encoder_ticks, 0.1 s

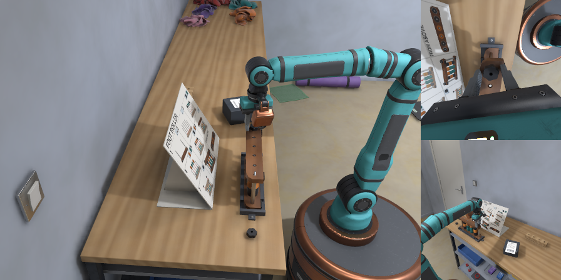R joints -27 -12 105 0 86 -96, 486 219 1018, 0 0 -100, -84 -54 0, 42. Base. Camera 178 1403 1824, 31 -75 -58, -93 -38 0
1737,1916,3243,2047,3028,960,42,0,0,2048

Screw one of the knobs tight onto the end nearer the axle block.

1738,1917,3243,2049,3028,600,42,0,0,2048
